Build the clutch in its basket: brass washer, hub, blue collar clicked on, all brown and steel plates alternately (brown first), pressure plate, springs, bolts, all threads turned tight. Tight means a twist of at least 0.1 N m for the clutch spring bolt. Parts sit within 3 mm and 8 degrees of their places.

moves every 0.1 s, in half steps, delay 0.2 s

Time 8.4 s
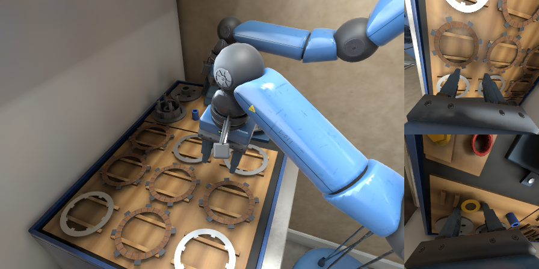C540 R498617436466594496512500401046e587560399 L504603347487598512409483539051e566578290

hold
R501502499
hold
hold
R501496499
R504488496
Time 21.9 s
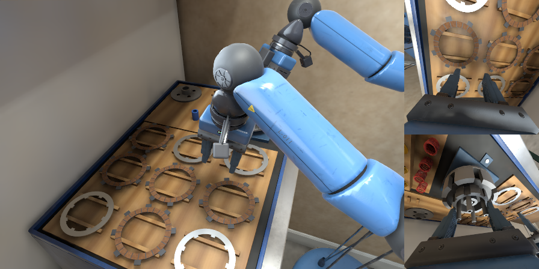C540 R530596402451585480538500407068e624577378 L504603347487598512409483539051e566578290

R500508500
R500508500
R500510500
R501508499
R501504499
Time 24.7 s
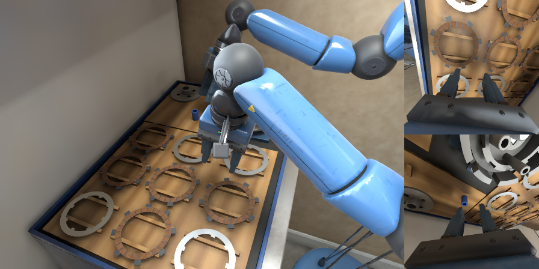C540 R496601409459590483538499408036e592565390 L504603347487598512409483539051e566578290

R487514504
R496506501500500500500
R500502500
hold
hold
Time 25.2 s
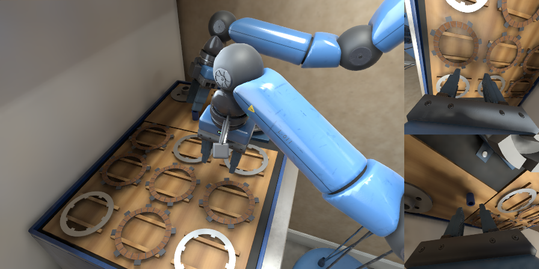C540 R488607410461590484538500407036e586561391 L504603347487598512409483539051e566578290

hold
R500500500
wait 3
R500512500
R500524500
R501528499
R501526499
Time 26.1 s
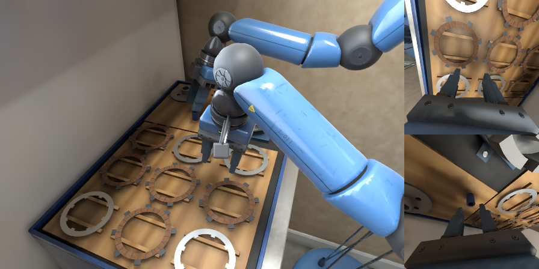C540 R488608410461590484538500407036e586561391 L504603347487598512409483539051e566578290

R500516500
hold
hold
R501498499501500499474
hold
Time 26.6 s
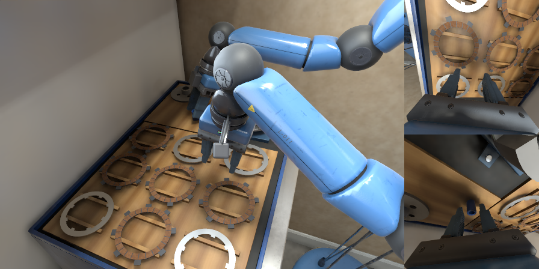C540 R488613410461590484538500407036e586561391 L504603347487598512409483539051e566578290

hold
hold
hold
hold
hold
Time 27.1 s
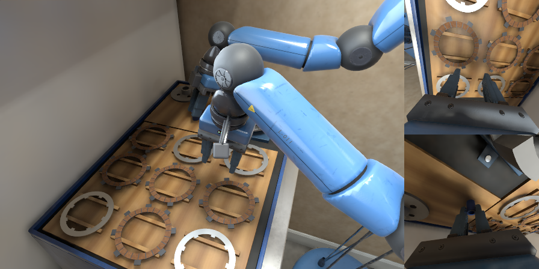C540 R488613410461591484538500407020e586561391 L504603347487598512409483539051e566578290

hold
R503494500
R506484500
R518470496
R534460492
R552448488
R568438484
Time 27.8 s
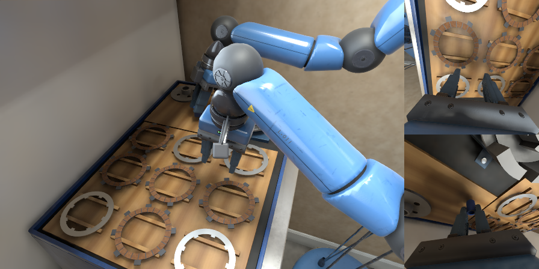C540 R491609410461591484538500407020e587562391 L504603347487598512409484539051e566578290

R581438483
R588442481
R591450478
R589460480
R581478483
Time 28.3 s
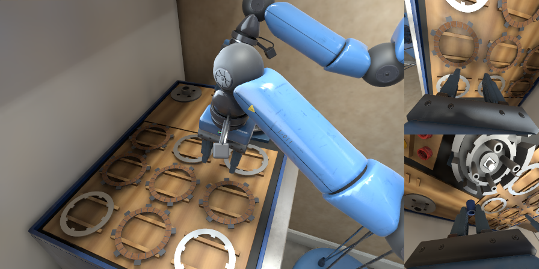C540 R511593405461591485537501407020e601570387 L504603347487598512409483539051e566578290

R567496485
R545514489
R524526493500500500500
R511524497
R504516499
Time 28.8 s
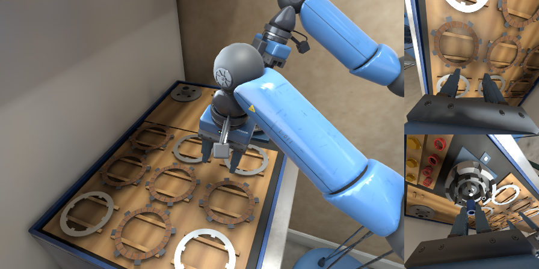C540 R529591401461591484538500407020e615575382 L504603347487598512409483539051e566578290

R500508500
R500504500
R500502500
hold
hold
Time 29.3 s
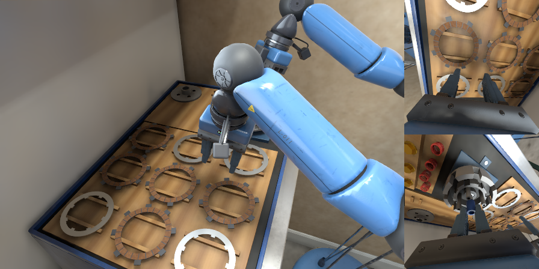C540 R530594401461591484538500407020e618576380 L504603347487598512409483539051e566578290

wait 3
R501502499
R501506499
R501508499
R500510500
R500510500
R500508500
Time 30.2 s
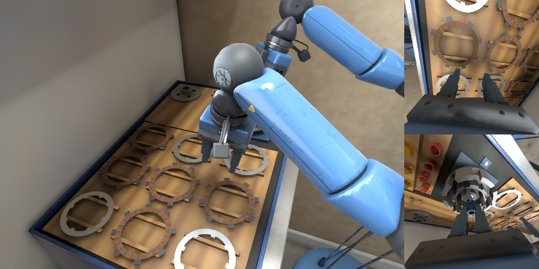C540 R530596401461591484538500407020e619576380 L504603347487598512409483539051e566578290

hold
hold
R501508499
R501516499
R500518500499500501500
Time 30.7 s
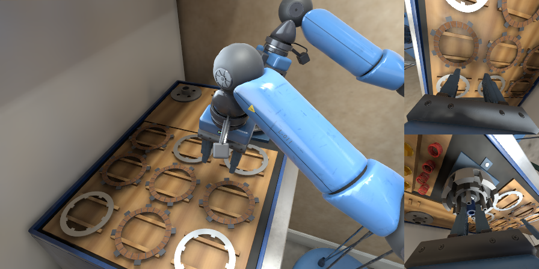C540 R530597401461591484538500407020e619576380 L504603347487598512409483539051e566578290

R500514500
hold
hold
R500506500
R500500500
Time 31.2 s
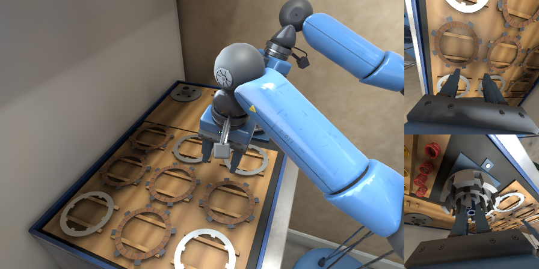C540 R530600401460590484538500407020e621576379 L505603346487598512409483539051e566578290

hold
hold
hold
R501500499500500500510
R500500500500500500506
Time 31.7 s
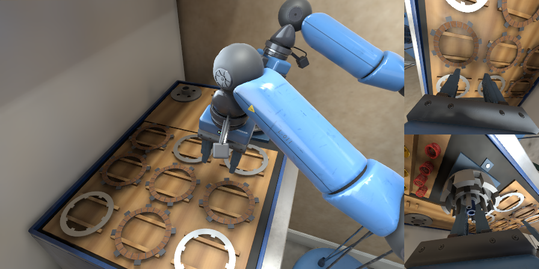C540 R530600401460590484538500407020e620576379 L504603347487598512409483539051e566578290

R500500500
hold
R500498500
R500488500
R500478500
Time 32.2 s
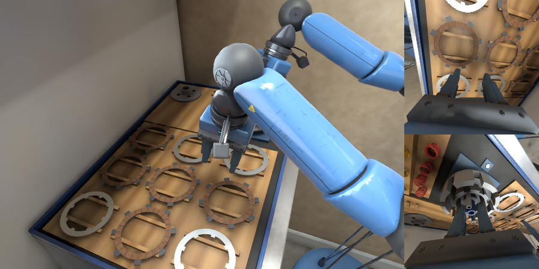C540 R530600401460590484538500407026e620576379 L504603347487598512409483539051e566578290

R494478497
R487484496
R490492496
hold
hold
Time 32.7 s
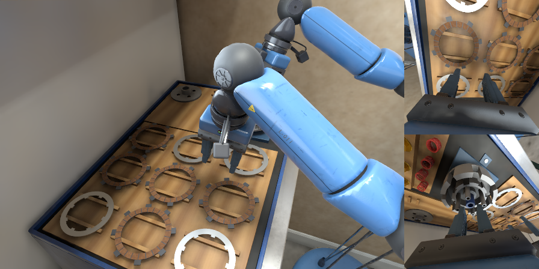C540 R528595400460590484538500407026e618576380 L504603347487598512409483539051e566578290

R500500500500500500487
hold
hold
hold
hold
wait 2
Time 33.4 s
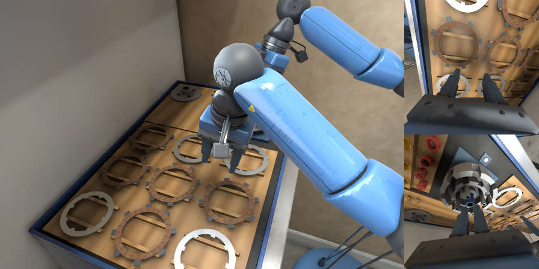C540 R528596400461590484538500407013e618576380 L504603347487598512409483539051e566578290

hold
R500506500
R500514500
R500518500
R503522500500500497500
hold
R500522500
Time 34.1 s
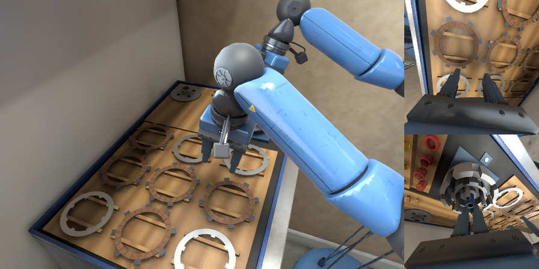C540 R528596400460590484538500407013e618576380 L504603346487598512409483539051e566577290

hold
hold
R501514499
R501508499
R501500499
R501494499499500499513
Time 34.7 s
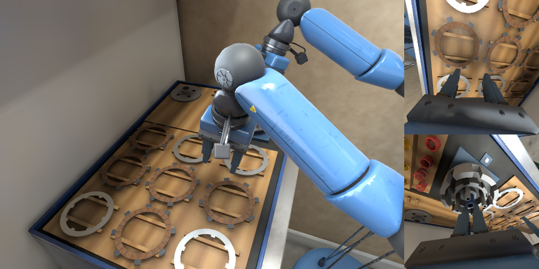C540 R528597400460590484538500407013e618576380 L505603346487598512409483539051e566578290

R501492499500500500500
hold
R500498500
hold
hold
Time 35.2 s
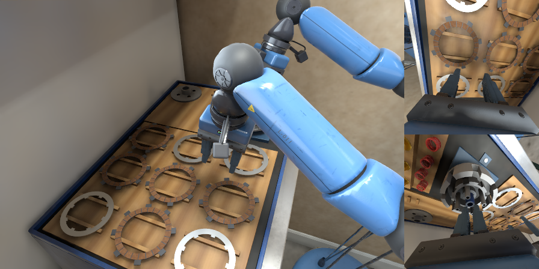C540 R528596400461591484538500407017e617576380 L504603347487598512409483539051e566578290

R501502501
R508506503
R513512504
R510518504
R504520501
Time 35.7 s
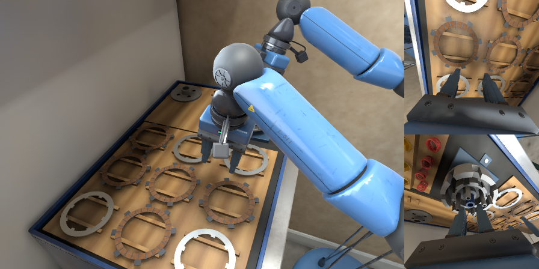C540 R529596401461591484538500407026e618576380 L504603347487598512409483539051e566578290

R501514499
hold
R500500500
R500500500500500500484
hold
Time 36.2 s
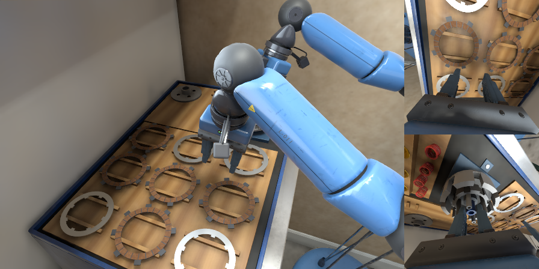C540 R530600401461591484538500407026e620576379 L504603347487598512409483539051e566578290

hold
hold
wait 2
R501496499
hold
R501494499
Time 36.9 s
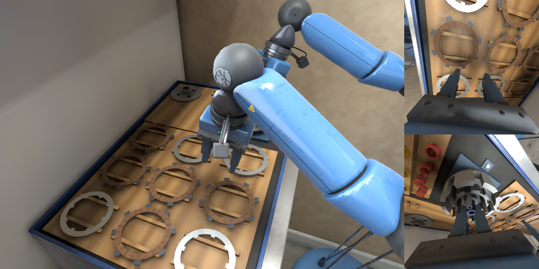C540 R530600401461591484537500407020e620576379 L504603347487598512409483539051e566578290

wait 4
R501496499500500500510
R501498499500500500506
hold
hold
hold
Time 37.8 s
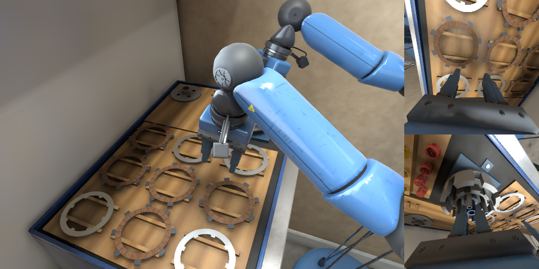C540 R530600401461591484537500407021e620576379 L504603347487598512409483539051e566578290

hold
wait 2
R500494500 L501496499
R501484501 L501494496499500499500
R503470506500504500500 L504498484497500497500
R504462513500508500500 L507508473496500496500
